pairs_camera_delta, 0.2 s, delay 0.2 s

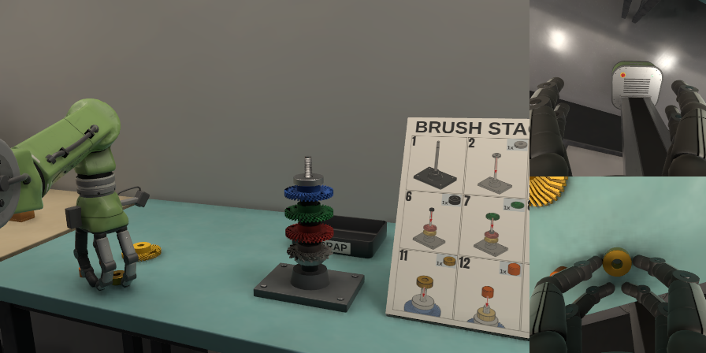R -263 171 832, 4 97 22, 73 13 -68, 36, tips 18 -26 146, 18 26 146, -18 12 142, -18 -12 142. L -657 64 684, 4 97 23, 99 -1 -11, 126, tips 18 74 147, 18 -74 147, -18 -74 147, -18 74 147. Base. Camera 360, -4 -97 -23

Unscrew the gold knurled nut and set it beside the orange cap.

R: position x=+0 y=-3 z=-1 rotation rx=-0.1 ry=+0.0 rz=+0.0 grip=+19 thumb thumb_x=+0 thumb_y=-12 thumb_z=+1 index index_x=+0 index_y=+9 index_z=+1 middle middle_x=+0 middle_y=+20 middle_z=+5 ring ring_x=+0 ring_y=-20 ring_z=+5 | L: position x=+0 y=+0 z=+0 | base forward=+0 left=+0 turn_left=+0.0
